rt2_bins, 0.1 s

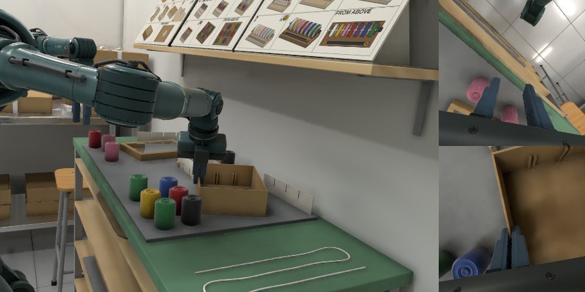R 490 -287 62, 19 30 -94, 84 -54 0, 3. L 344 139 135, -1 0 -100, -34 94 1, 35. Base. Camera -69 -1077 369, 60 77 -22, 80 -60 9

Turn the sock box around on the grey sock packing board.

0 128 128 134 128 128 128 255 128 128 128 128 128 128 174 128 128 128
